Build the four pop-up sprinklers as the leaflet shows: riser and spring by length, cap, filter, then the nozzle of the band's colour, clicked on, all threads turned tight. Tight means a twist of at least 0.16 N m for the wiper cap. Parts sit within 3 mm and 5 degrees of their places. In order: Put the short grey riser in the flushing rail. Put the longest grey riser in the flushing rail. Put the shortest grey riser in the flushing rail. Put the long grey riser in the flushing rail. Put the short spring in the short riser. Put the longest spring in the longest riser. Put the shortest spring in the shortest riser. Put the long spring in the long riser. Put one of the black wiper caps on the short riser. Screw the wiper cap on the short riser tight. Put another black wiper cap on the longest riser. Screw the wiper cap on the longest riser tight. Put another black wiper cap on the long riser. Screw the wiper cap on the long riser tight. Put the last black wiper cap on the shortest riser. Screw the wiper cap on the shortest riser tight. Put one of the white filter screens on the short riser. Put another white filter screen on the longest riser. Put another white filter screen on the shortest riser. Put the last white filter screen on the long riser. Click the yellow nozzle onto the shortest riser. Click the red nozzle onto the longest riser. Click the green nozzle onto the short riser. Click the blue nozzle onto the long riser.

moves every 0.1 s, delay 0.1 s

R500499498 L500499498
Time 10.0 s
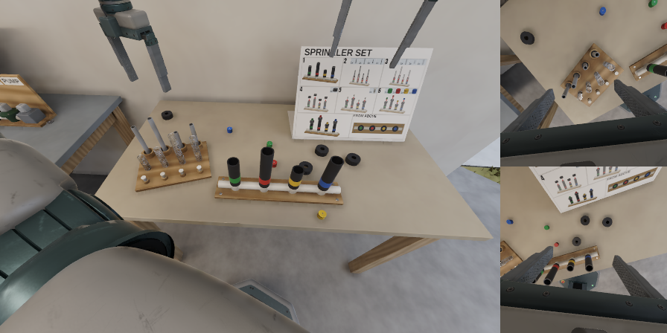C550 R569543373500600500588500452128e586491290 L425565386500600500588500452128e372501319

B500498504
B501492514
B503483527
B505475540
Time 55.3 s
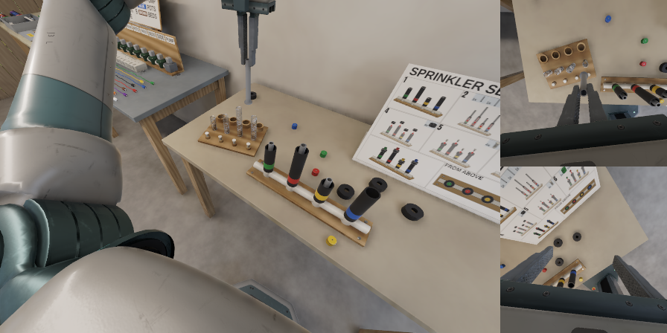C550 R642537308500600500509500400128e637483224 L501555399499600501588501452016e428511360

L545494447e527489500
L544495447e530489500
L544497448e533489499
L544497447
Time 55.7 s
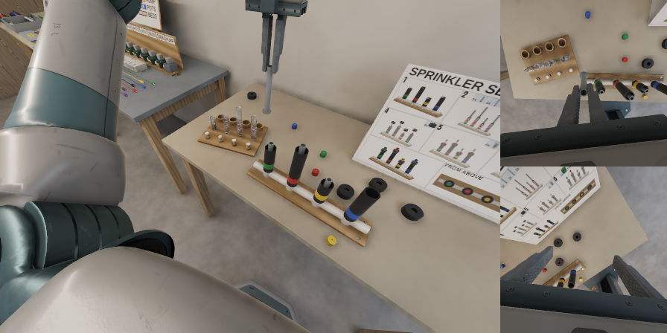C550 R642538308500600500509500400128e637483224 L516553381499600501588501452016e436506360

L544498447
L544499447
L544501448
L544502448e543490493
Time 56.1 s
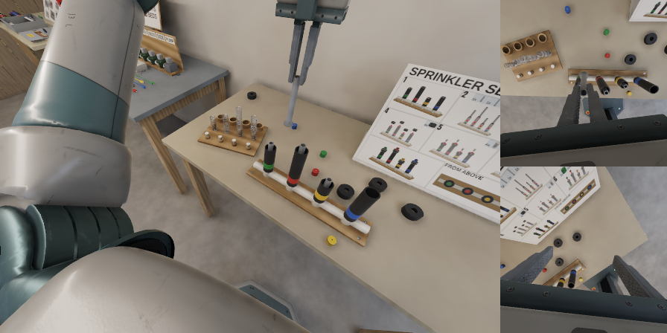C550 R642538308500600500509500400128e637483224 L532553363499600500588501452016e449502359

L544502448e545489490
L543502448e546489488
L543503447e548492487
L543504448e549494486
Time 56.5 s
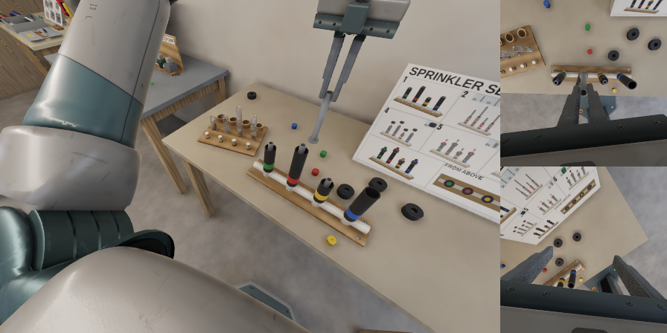C550 R642537308500600500509500400128e637483224 L549554343499600500588501452016e468497354

L543506448e550494483
L542507449
L542508449
L540508451
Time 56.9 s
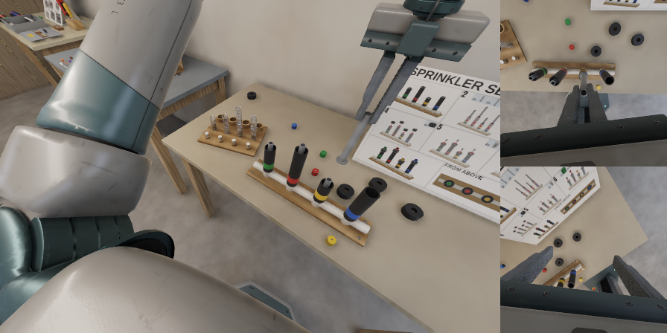C550 R642538308500600500509500400128e637483224 L562556328499600500588501452016e481495350

L533509459
L525508469
L513506482
L505502492
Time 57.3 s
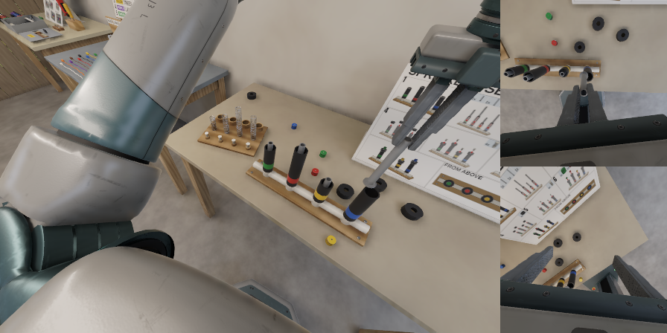C550 R641538308500600500509500400128e636483224 L574559313499600500588501452016e495495343

hold
hold
hold
hold
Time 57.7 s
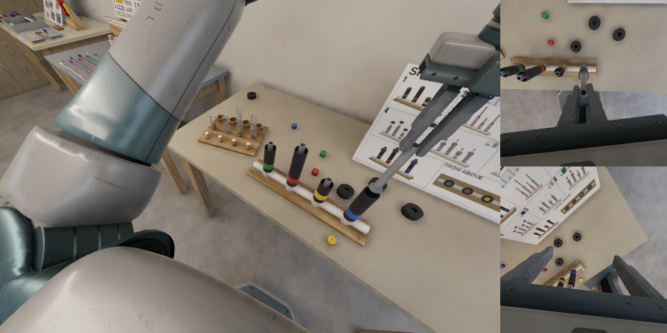C550 R641537309500600500509500400128e637483224 L576560311500600500588500452016e497495342

hold
L498500500
hold
hold
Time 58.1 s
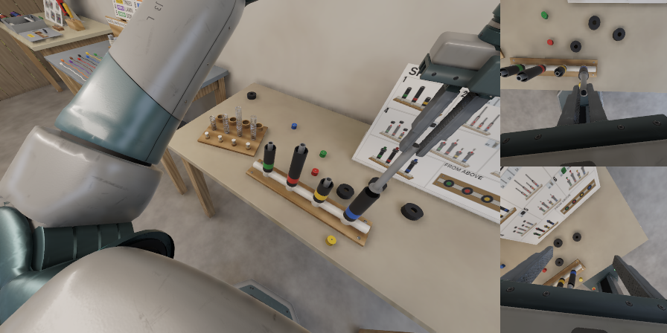C550 R641538308500600500509500400128e637483224 L576560311500600500588500452016e497495342

hold
hold
L496503497
L495507495
L495510495
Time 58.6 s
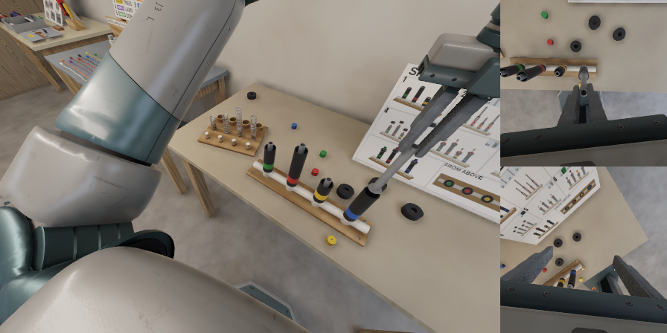C550 R641538308500600500509500400128e637483224 L576561311500600500588500452016e497496342

L497509497
hold
hold
hold
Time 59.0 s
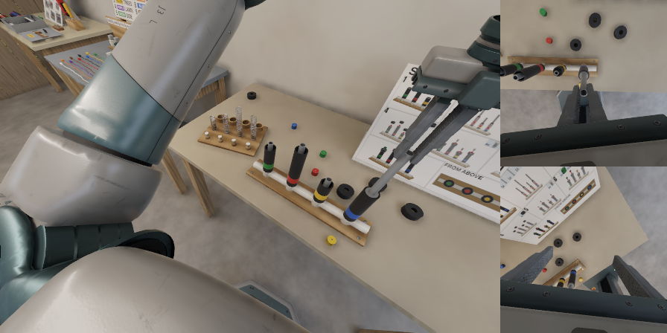C550 R641538308500600500509500400128e637483224 L575563310500600500588500452016e497497343

hold
L498512500e501504502
L498525500
L498540500
L498547500
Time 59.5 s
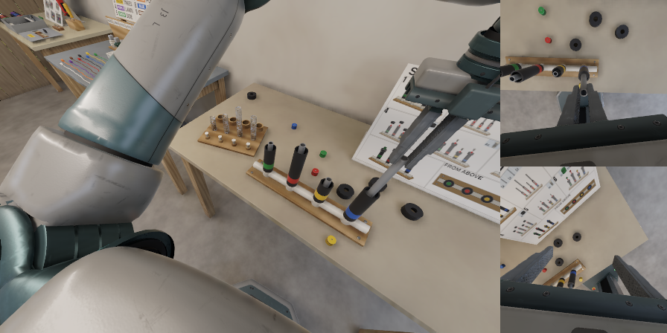C550 R641537308500600500509500400128e637483224 L575569310500600500588500452016e497498344

L498551500
L498551499
L498544499e507523507
L498535499
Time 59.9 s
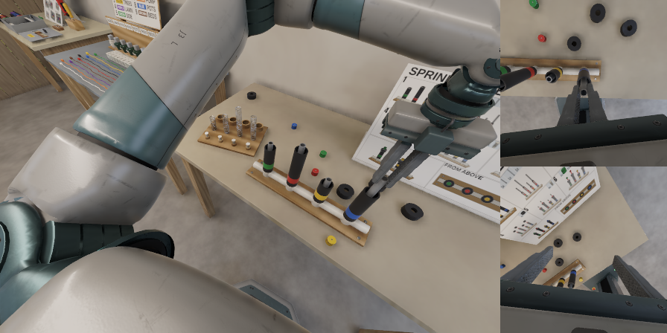C550 R641538308500600500509500400128e637483224 L575586310500600500588500452016e499507347

L499521499
hold
hold
hold
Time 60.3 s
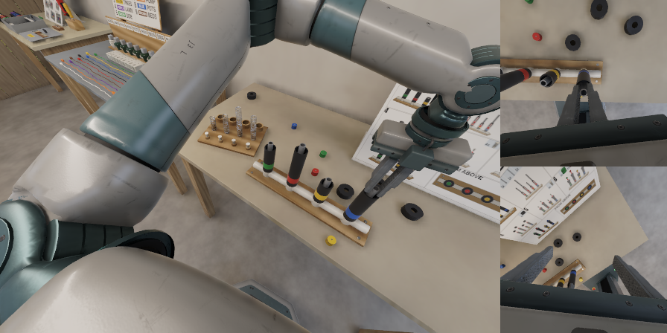C550 R641538308500600500509500400128e637483224 L575594310500600500588500452016e501511348

L498499500
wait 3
L498499500
hold
hold
L499499500500500500520
hold
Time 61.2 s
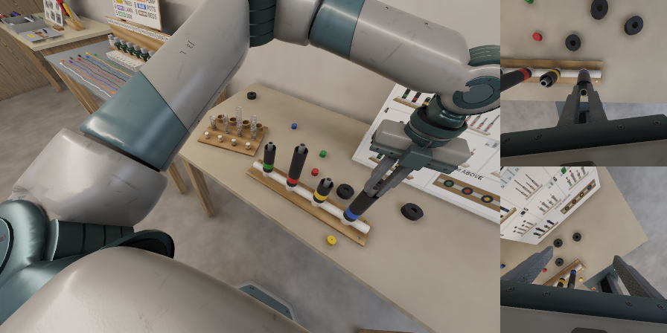C550 R641538308500600500509500400128e637483224 L575594310500600500588500452016e500511349

hold
hold
L498492499
L498480500
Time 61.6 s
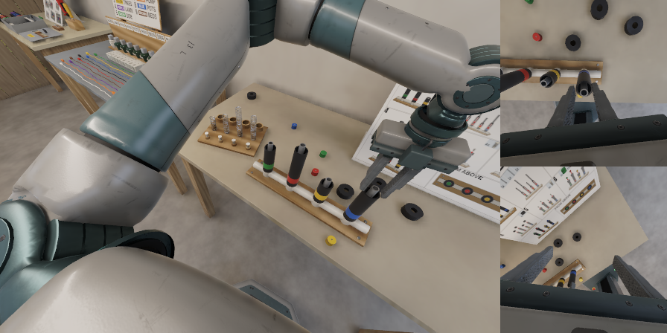C550 R641538308500600500509500400128e637483224 L575594310500600500588500452036e501511349

L494470504501502500510
L487466512500504500500
L476469523500507500500
L465476535500508500500e457493518
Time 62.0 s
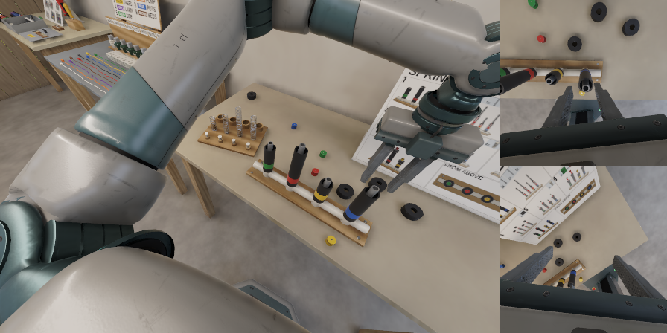C550 R641538308500600500509500400128e637483224 L574586311500600500587500450046e498507348

L456483543500509500500
L453489547500510500500
L452494548500510500500
L452498548500511500500
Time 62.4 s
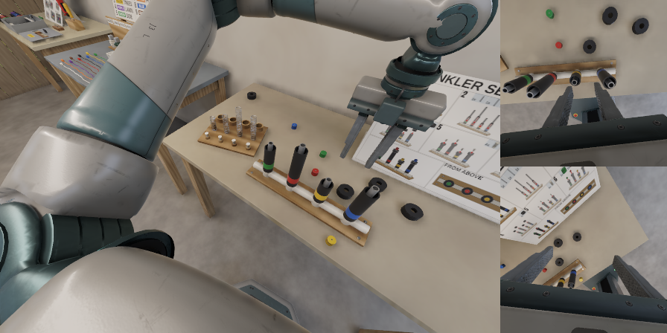C550 R641538308500600500509500400128e637483224 L561579325500600500581500442046e481506355

L452501548500510501500e446512516
L451502548500510501500
L452503548501510501500
L452504548501510500500
